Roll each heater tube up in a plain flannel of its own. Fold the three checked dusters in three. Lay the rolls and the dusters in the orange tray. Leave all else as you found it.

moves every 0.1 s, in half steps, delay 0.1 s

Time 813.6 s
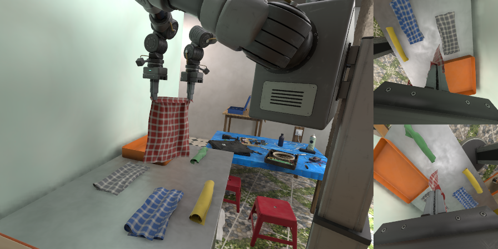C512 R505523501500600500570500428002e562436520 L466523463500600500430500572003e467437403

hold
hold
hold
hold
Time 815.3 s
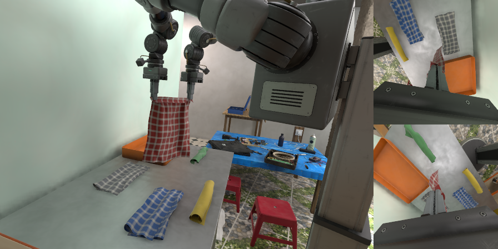C512 R505523501500600500570500428002e562436520 L466523463500600500430500572003e467437403

R495500504500494500500 L502500496500494500500
R491502508500492500500 L503502495500492500500
R488502510500488500500 L504502492500488500500
R484504513500484500500 L505504491500484500500
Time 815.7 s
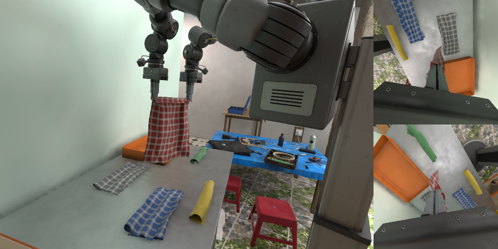C512 R503523502500600500574500433002e561436519 L467523462500600500426500567003e467437403

R483504514502482499500 L505504491500484500500e498494491
R483504514502482499500 L507504489500484500500e501490492
R483504514501482502500 L506504488500482500500e501490492
R483504514500484500500 L506504488500482500500
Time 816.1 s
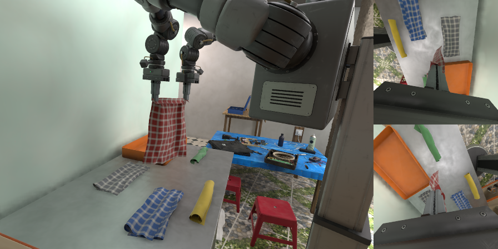C512 R499524505500600500582500443002e558437517 L468524460500600501418500557003e466436401

R483504511500486500500 L504504489500484500500
R483506511502486499500 L504506489498484501500
R484506508502486499500 L501506489498486501500
R482506507501486502500 L503506487498486501500
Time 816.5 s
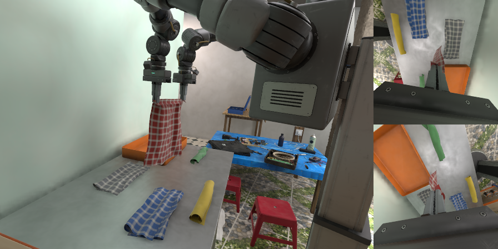C512 R496525507501600500587499452002e556438514 L469525459500600501413500549003e465437400

R484508505501486502500 L504506489499486498500
R485508507500486500500 L504508489499486498500
R484510508502486499500 L503510487498486501500
R482510507502488499500 L503510487498486501500
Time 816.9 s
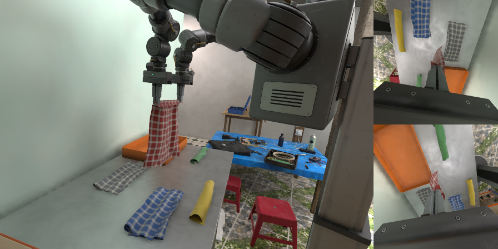C512 R491527508500600500593500462002e552440511 L470527457500600501408500539003e464439398

R484510505501488502500 L501510489498486501500
R487508506501490502500 L502508490500488500500
R489510506502492499500 L504508492500492500500
R492510506502494499500 L502510493497494500500
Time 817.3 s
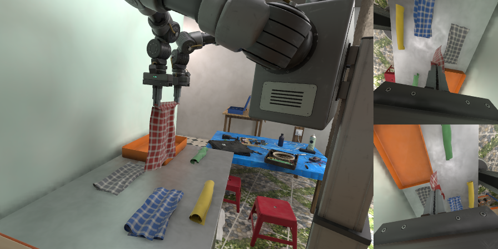C512 R488529508500600499595500469002e550441509 L471529456500600501405500531003e463440397

R495510507 L499512493497496500500
R498510507 L498510494
R499510506 L499510496
R501508504 L499510496
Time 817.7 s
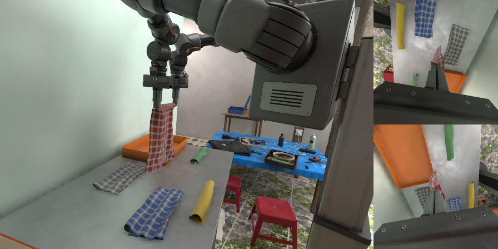C512 R487531508500600499596499471002e548443507 L471531455500600501404500529003e462441397

R501508504 L496510495
R501510504 L496510495
R501510504 L496510495
R502510506 L497510497
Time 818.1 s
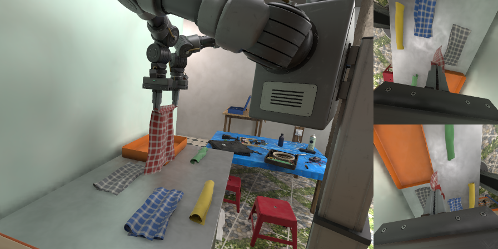C512 R486533508500600499596500471002e547445507 L470533455500600501404500529003e461443397

R502512506 L499512496
R505512503 L501512494
R508512504 L505514493
R514514501 L511516491
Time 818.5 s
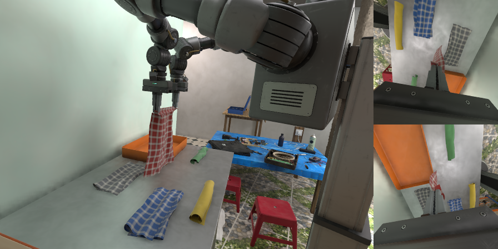C512 R487536508500600499596500471002e547446508 L471536455500600501404500529003e461445398

R518516500 L515516490
R521516501 L518516490
R524516498 L520518489
R526518497 L520518489
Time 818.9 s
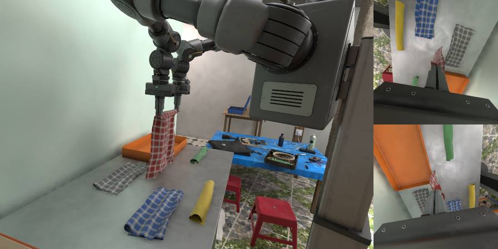C512 R491539507500600499596500471002e550447512 L475539454500600501404500529003e460447398

R526520497 L523520487
R530520496 L526520487e502506509
R533522496 L530522486
R535522495 L533524486
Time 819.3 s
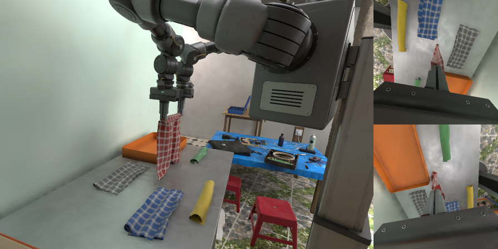C512 R495543505500600500596500471002e552448515 L479543453500600501404500529003e460448399

R537522495e516502520 L534524485
R539522494e515502519 L534522485
R539522494e516504520 L534524485
R536522494 L533524483
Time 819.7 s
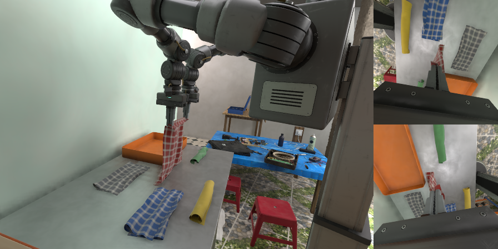C512 R504548503500600500596500471002e556449521 L487548450500600501404500529003e460452402

R536522494 L533522483
R536522494 L531522485
R535522495 L531522485
R535520495 L531522485
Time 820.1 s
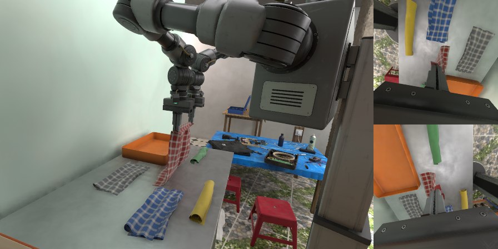C512 R510553501500600499596500471002e558451524 L494553448500600501404500529003e461456405

R535520495 L531522485
R535520495 L531522485
R535522495 L531520485
R535520495 L530520486
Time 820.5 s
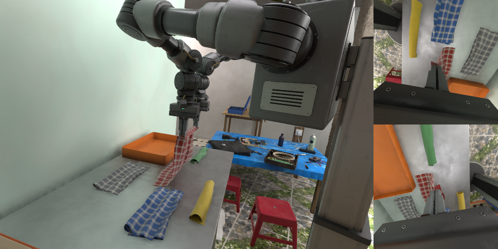C512 R517557499500600499596500471002e560454527 L501557446500600501404500529003e462459408

R535520495 L530522486e513510523
R533520496 L530520486e513510523
R535520495 L530518486
R532518495 L528518487
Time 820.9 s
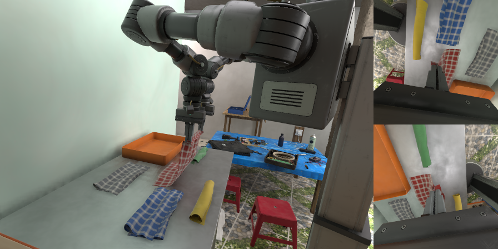C512 R523561497500600499596500471002e562457530 L507561444500600501404500529003e464462412

R530518496 L527520486
R530516496e505508506 L527520486
R532516495e505508506 L527518486
R532518495e505508506 L527518486
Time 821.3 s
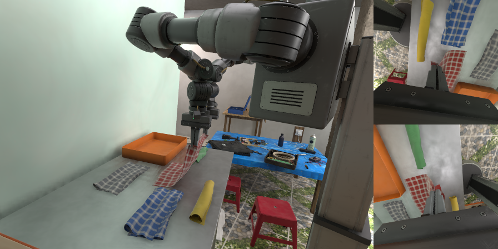C512 R529565495500600499596500471002e563459531 L513565442500600501404500529003e467466416

R532518495 L529518484
R533518496 L530518486
R533518496 L527518486
R530516496 L527518486
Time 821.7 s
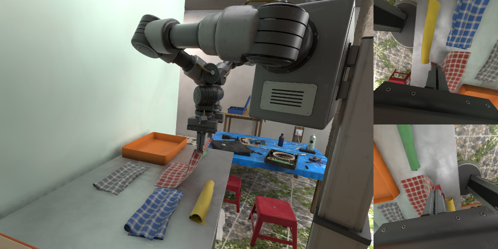C512 R535568494500600499596500471002e564461532 L519568441500600501404500529003e469469419

R527514496 L524516485
R523512497 L521514488
R522510498 L517512489
R516508500 L512508490
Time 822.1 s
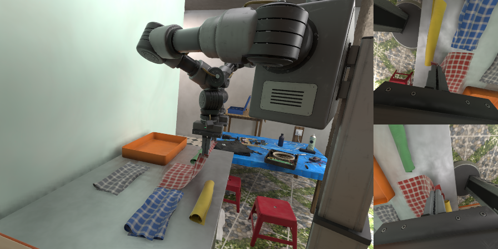C512 R540571492500600499596500471002e565464534 L524571439500600501404500529003e472473423

R511506501 L508506491
hold
L501502494
hold
R504500505
hold
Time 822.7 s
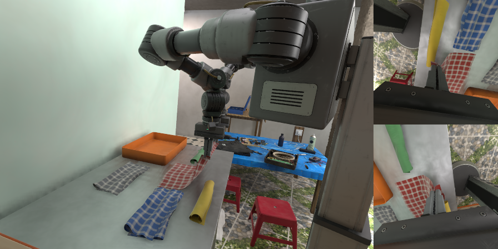C512 R541572492500600499596500471002e565465534 L525572439500600501404500529003e474474425

hold
R499498506 L495500497
R492496506 L490498498
R486494509 L484494500
R479492509 L478492502
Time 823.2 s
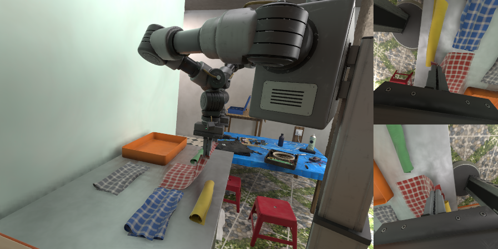C512 R540572492500600499596500471002e565464534 L524572439500600501404500529003e472474423

R473492511 L471492506
R469490512 L465492508
R466488512 L462490508
R462488513e488486489 L461490509e484480477
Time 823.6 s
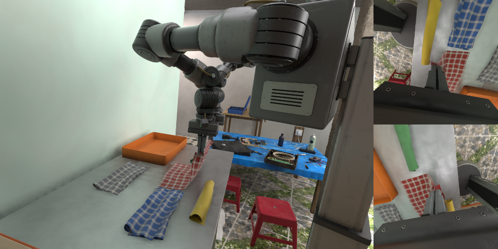C512 R533570494500600499596499471002e564463532 L517570441500600501404500529003e469471419

R462490513e487488487 L459490510
R463492515e488492489 L459492510
R465494513e488496489 L462494510
R466496512e488498489 L465496511
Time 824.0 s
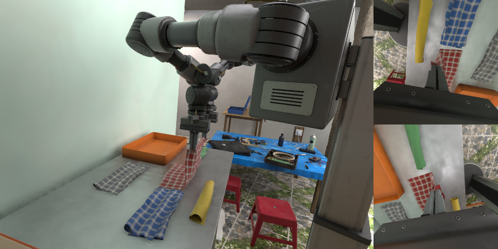C512 R525568496501600500596499471002e561461530 L509568444500600501404500529003e465468414

R468498511e488500489 L466500509
R468500511 L468502508
R468504511 L467504507
R469506510 L467506507
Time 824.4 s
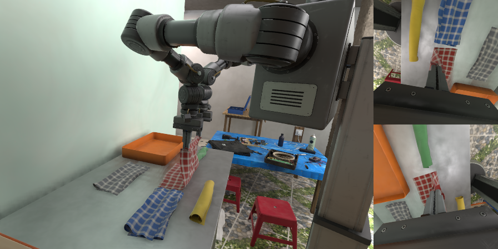C512 R519568498501600500596499471002e559462528 L503568446500600501404500529003e464468412

R472508510 L469510507
R473510511 L471510506
R475512510 L474510506
R478512508 L474512506
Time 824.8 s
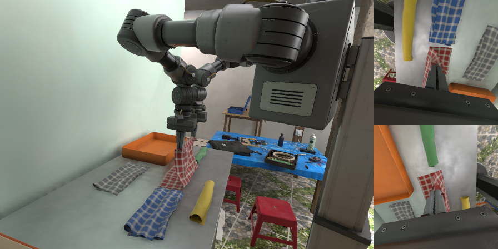C512 R512570500501600500596499471002e555465525 L496570448500600501404500529003e461469409

R479514506 L477516503
R481516508 L480518504
R481518508 L480518504
R481518508 L480518504
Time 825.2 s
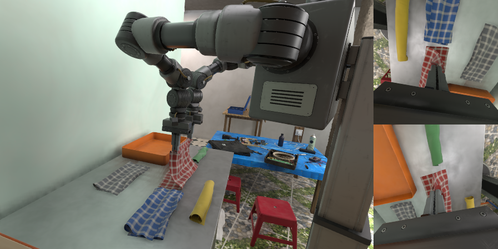C512 R508574502500600500596500471002e553468523 L492574449500600500404500529003e461472408

R482520507 L480520504
R484518508 L480520504
R484518508 L480520504
R482520507 L480520504
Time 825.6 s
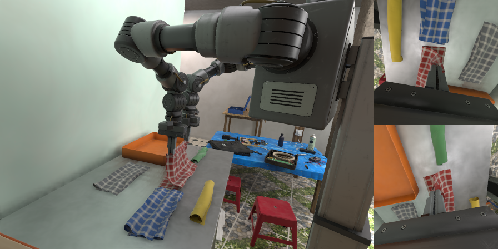C512 R504578503501600500596499471002e551472520 L488578450500600500404500529003e460475407

R481522508 L480522504
R481522508 L478522505e502508506
R481522508 L478522505
R481520508e493528488 L480520504
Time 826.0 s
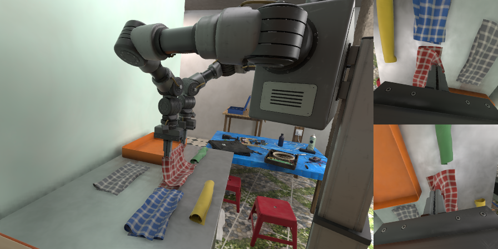C512 R500582504501600500596499471002e548476517 L484583452500600500404500529003e460477408

R484518505e494528489 L483518504
R487516506 L484516503
R489510506 L488512502
R495508504 L493508501
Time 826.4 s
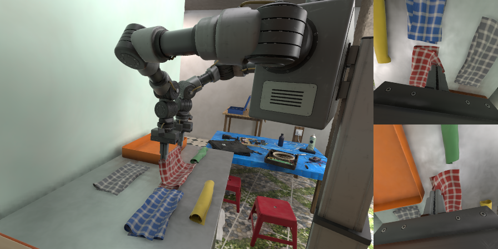C512 R497586505500600500596499471002e547480515 L481586452500600500404500529003e461479408

hold
L499502498
R501500502
hold
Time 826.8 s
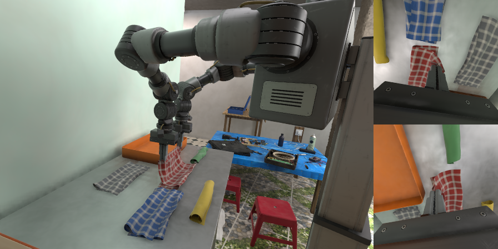C512 R496586505500600500596500471002e546481514 L480586453500600500404500529003e461480408

hold
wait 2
R494502502 L492502499
R488504504 L486504501
R481510508e493524485 L480510504
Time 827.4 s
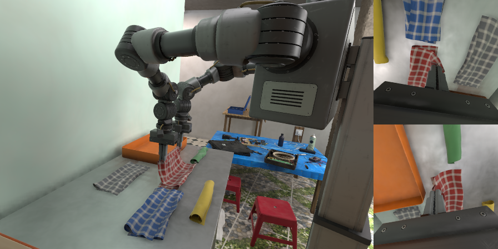C512 R495587505500600500596500471002e546482513 L479587453500600500404500529003e461480408

R476514509e492532481 L474514506
R476516509e490526475 L474514506
R478514508 L477514506
R482512507 L480514504
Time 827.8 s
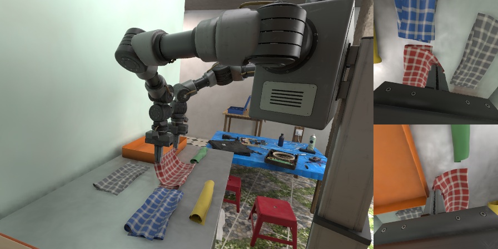C512 R490590507501600500596499471002e543488508 L474590455500600500404500529003e461482408

R487512506 L484514503
R488514504 L487516503
R489516506e496528480 L488516502
R491516505 L488516502
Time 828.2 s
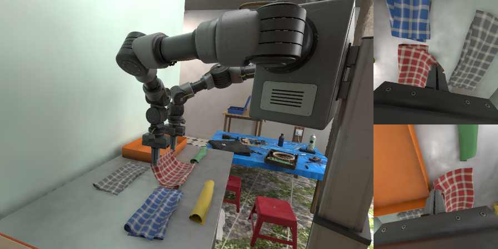C512 R487592508500600500596500471002e541491504 L471593455500600500404500529003e461484408

R493514503 L490514500
R494508502 L493510501
R497506503 L497506500
R501500502 L502500499
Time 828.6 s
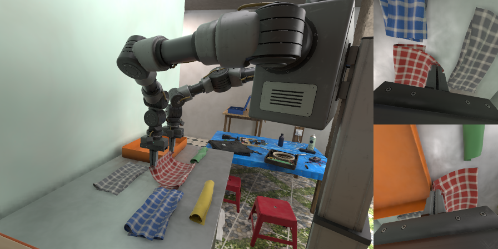C512 R486595508500600500596499471002e540495500 L470595456500600500404500529003e462486409

R506496501 L506496498
R512492498 L509492495
R516490497 L513490494
R519490498 L518490493
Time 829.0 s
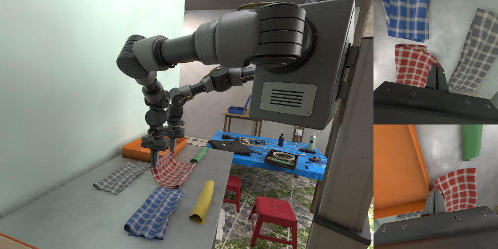C512 R487594508500600500596500471002e541494502 L471594455500600500404500529003e462486408

R520494496 L518494493
R522496495 L519498492
R522500495 L519502492
R523504494 L521504491
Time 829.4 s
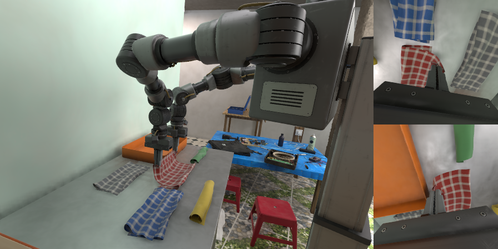C512 R492594506500600500596500471002e545492509 L476593454500600500404500529003e461486408

R523506494 L524506491
R525508495 L524508491
R523508494 L522510492
R520508496 L519510492
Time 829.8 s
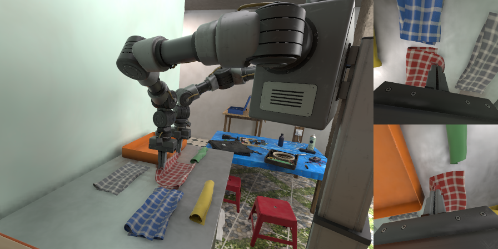C512 R497595505500600500596500471002e547492514 L481595453500600500404500529003e462487408

R517508496 L516510492
R517510496 L515512493e505504506
R516512497 L516512495
R514512499 L515512496
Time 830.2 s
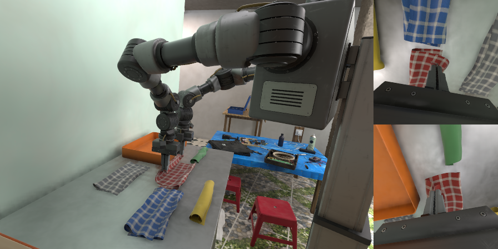C512 R500597504500600500596500471002e549493515 L483597452500600500404500529003e462489409

R516512497 L513514494
R513512497 L511512494
R513512497 L511512494
R512510498 L511512494
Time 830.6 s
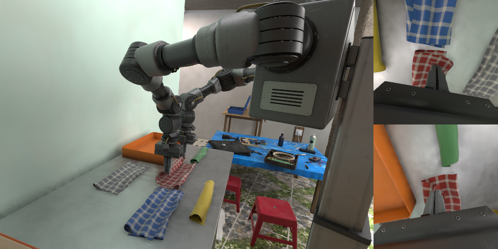C512 R503600503500600500596500471002e550495517 L487600451500600500404500529003e463491410

R512510498 L511514494
R513512497 L511514494
R513514497 L509512495
R512512498 L509512495
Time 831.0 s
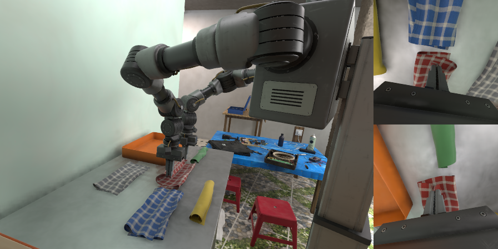C512 R505602503500600500596500471002e551496518 L489602450500600500404500529003e464493410

R510510500 L509512495
R507506499 L507508497
R506504501 L503504497
hold
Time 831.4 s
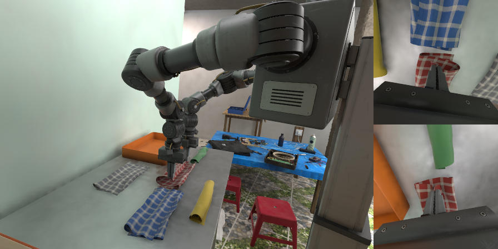C512 R506604502500600500596500471002e552498518 L490604450500600500404500529003e465495410

L500502497
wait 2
R503502500 L502502499
R504504499 L502504499
R506506501 L503508497
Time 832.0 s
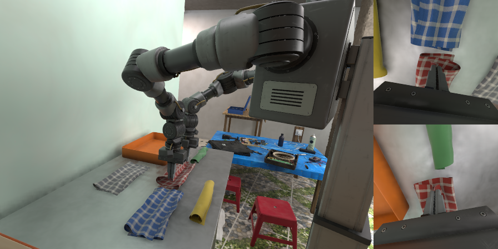C512 R507605502500600500596499471002e552498518 L491605449500600500404500529003e465496410

R506508501 L505510496
R507510499 L506510495
R506510501 L505510496
R503508500 L502510499
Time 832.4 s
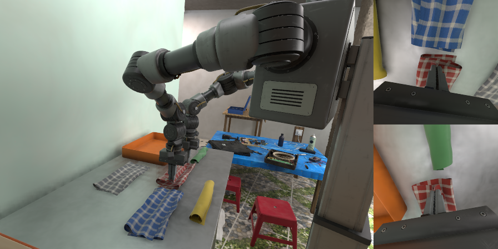C512 R508607502500600500596500471002e553499518 L492607449500600500404500529003e465497410

R500508500 L499510498
R498510501 L496510498
R497510503 L494510499
R497508503 L494510499499500498500e499516493
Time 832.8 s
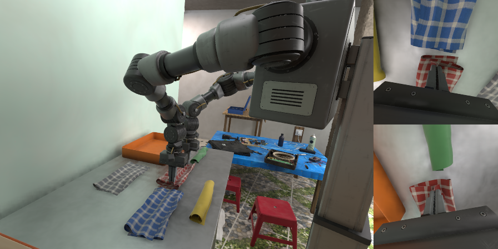C512 R508609502500600500596500471002e553501517 L491609449500600500404500529003e466499411

R497508503 L497510500e498520488
R498508501500500497500 L496510498
R498508501 L497508500
R501508502 L499508498499500498500
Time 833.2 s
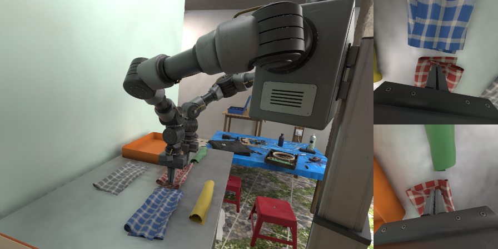C512 R507611502501600500596498471002e552503515 L491611449501600500404501529003e466502409

R501506502 L499506498
hold
hold
R501504502 L499504498
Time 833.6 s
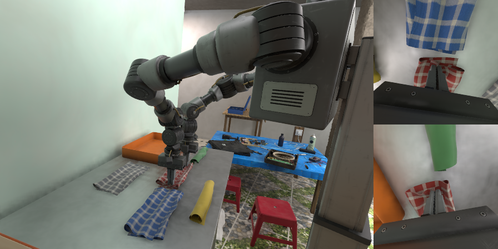C512 R507611502502600500596498471002e552503515 L491612449502600500404502529003e466503409

R501506502
L499506498
R501508502
R501510502 L499508498
R501510502500500500510 L499508498500500500510
R501510502500500500507 L499508498500500500506
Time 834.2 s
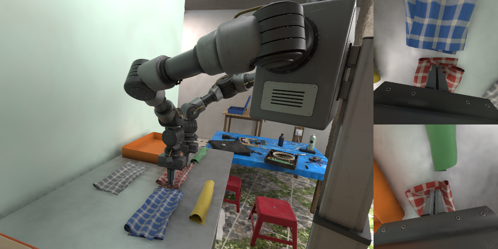C512 R507612502501600500596499471002e552503515 L491612449502600500404502529003e466503409

hold
hold
hold
hold
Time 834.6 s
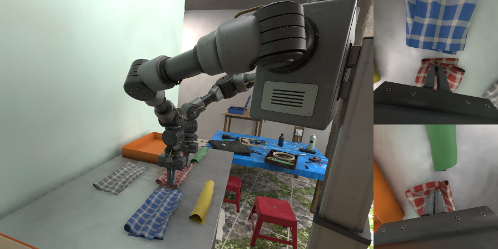C512 R507612502501600499596499471002e552503515 L491612449502600501404501529007e466503409

R501508502500500497507 L499508498497500500507
R503508500
R506508501500500500508 L502508499500500500514
R509508498 L503508497500500500500
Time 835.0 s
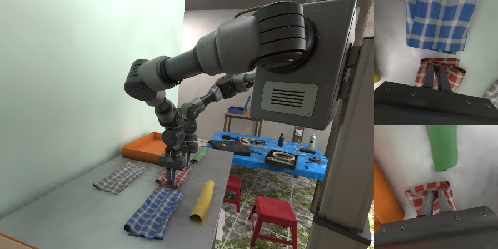C512 R507612502502600500596498471014e551504514 L491612449502600500404502529014e466503409

R509508498500500500507 L506508498499502498507
R510508497 L510508497499502498500
R512508496499500498507 L512508496500500500508
R515508496 L512508496
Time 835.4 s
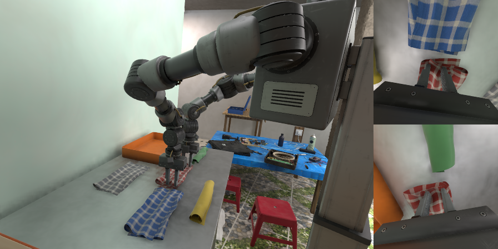C512 R508612502501600500596499471033e553503516 L492612449502600500404501529034e466503409

R513508494499500498508 L510508497499500498506
R513508494 L513508497
R512508496499500498507 L510508497499502498507
R510508497 L510508497
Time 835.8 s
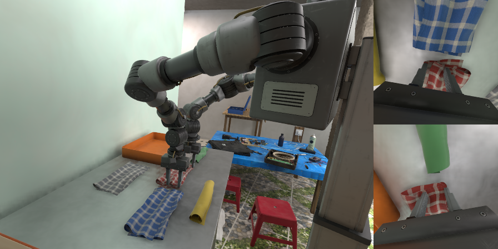C512 R511612501501600500596499471047e554503518 L495612448501600500404501529047e467504409

R507508497 L506508498499500498500
R507508497 L506508498
L506508498
R506506498
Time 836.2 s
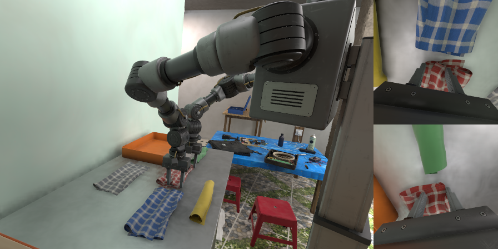C512 R512612501501600500596499471049e555503519 L495612448500600500404500529048e467504409

L504506499
R504500499499500498500 L502500499
R503490497 L502490499
R502478499e498478507 L500478500
